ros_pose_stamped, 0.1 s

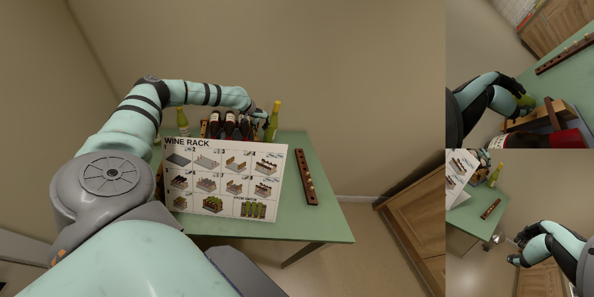R 344 -256 352, 0 0 -100, 92 38 0, 26, tips 12 20 105, 20 59 105, 6 59 105. L 589 311 167, 10 -4 -99, -84 53 -10, 24, tips 13 -22 104, 20 -58 105, 5 -58 106. Base. Head 42 46. Camera 65 55 640, 50 46 -73, 67 -75 -2
right_pose: {position: {x: 0.3440, y: -0.2558, z: 0.3522}, orientation: {x: 0.556, y: 0.831, z: -0.002, w: 0.000}}
right_gripper: {position: 0.0259}
right_thumb: {thumb_x: 0.0125, thumb_y: 0.0201, thumb_z: 0.1048}
right_index: {index_x: 0.0200, index_y: 0.0587, index_z: 0.1049}
right_middle: {middle_x: 0.0055, middle_y: 0.0586, middle_z: 0.1052}
left_pose: {position: {x: 0.5887, y: 0.3107, z: 0.1667}, orientation: {x: -0.485, y: 0.873, z: -0.040, w: 0.034}}
left_gripper: {position: 0.0237}
left_thumb: {thumb_x: 0.0131, thumb_y: -0.0217, thumb_z: 0.1044}
left_index: {index_x: 0.0205, index_y: -0.0578, index_z: 0.1051}
left_middle: {middle_x: 0.0052, middle_y: -0.0582, middle_z: 0.1056}
base: {forward: 0.0000, left: 0.0000, turn_left: 0.000}
head: {pan: 0.728, tilt: 0.800}

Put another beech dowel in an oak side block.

right_pose: {position: {x: 0.3440, y: -0.2561, z: 0.3520}, orientation: {x: 0.556, y: 0.831, z: -0.001, w: 0.000}}
right_gripper: {position: 0.0263}
right_thumb: {thumb_x: 0.0125, thumb_y: 0.0196, thumb_z: 0.1048}
right_middle: {middle_x: 0.0055, middle_y: 0.0591, middle_z: 0.1051}
left_pose: {position: {x: 0.5839, y: 0.2724, z: 0.1982}, orientation: {x: -0.545, y: 0.837, z: -0.038, w: 0.032}}
left_gripper: {position: 0.0242}
left_thumb: {thumb_x: 0.0130, thumb_y: -0.0214, thumb_z: 0.1044}
left_index: {index_x: 0.0204, index_y: -0.0580, index_z: 0.1051}
left_middle: {middle_x: 0.0053, middle_y: -0.0578, middle_z: 0.1056}
head: {pan: 0.727, tilt: 0.800}
